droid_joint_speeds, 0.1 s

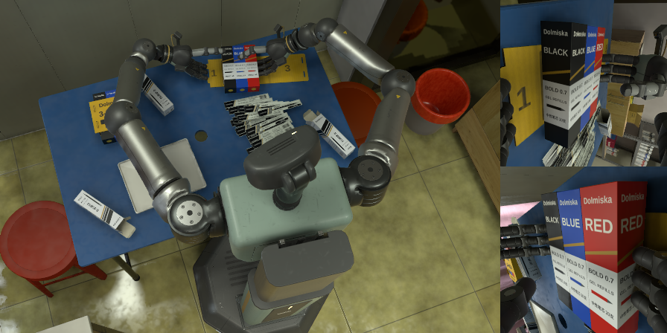R joints 76 40 -82 78 -51 25 -130, 647 -78 64, 11 76 -65, -9 -64 -76, 88, tips 0 -54 145, 23 52 147, 0 52 147, -23 52 147. L joints 89 25 -135 52 35 64 -83, 667 60 79, -13 -90 -41, -7 -41 91, 126, tips 0 76 145, 23 -73 147, 0 -72 147, -23 -72 147. Torso joints 596. Base. Camera -277 237 1734, 31 -12 -94, -23 -97 5

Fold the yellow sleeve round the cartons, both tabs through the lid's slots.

[-0.01, 0.00, 0.01, 0.03, 0.01, -0.02, 0.02, 0.30, 0.000, 0.000, 0.000, 0.000, 0.000, 0.000, 0.000, 0.000, 0.000, 0.000, 0.000, 0.000, 0.00, 0.00, 0.00, 0.00, 0.00, 0.00, 0.00, 0.00, 0.000, 0.000, 0.000, 0.000, 0.000, 0.000, 0.000, 0.000, 0.000, 0.000, -0.012, -0.002, 0.000, 0.000, 0.000, 0.00]
